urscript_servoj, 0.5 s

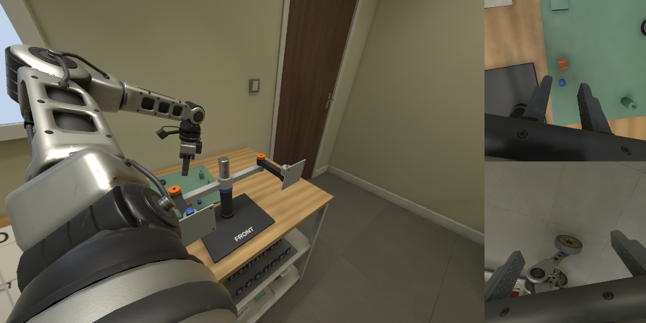R joints 91 134 -124 122 -110 62 -128, 102 -499 787, 0 0 -100, -87 -50 0, 110. L joints 25 119 -50 96 106 -80 -36, 209 606 972, -25 9 -96, 36 93 0, 34. Torso joints 397. Base. Head 55 30. Camera 94 74 1295, 50 71 -50, 82 -57 0
servoj([1.5822, 2.3426, -2.1677, 2.1216, -1.9173, 1.0838, -2.2265]) # right
rq_move(0) # right
servoj([0.4359, 2.0767, -0.8687, 1.6807, 1.8525, -1.3955, -0.6201]) # left
rq_move(177) # left
set_torso([0.397])
set_base([0.000, 0.000, 0.0000])
set_head([0.9597, 0.5226])

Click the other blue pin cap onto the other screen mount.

servoj([1.5829, 2.3405, -2.1680, 2.1210, -1.9174, 1.0852, -2.2244]) # right
servoj([0.4335, 2.0745, -0.8639, 1.6789, 1.8517, -1.3992, -0.6186]) # left
set_base([0.027, 0.000, 0.0004])
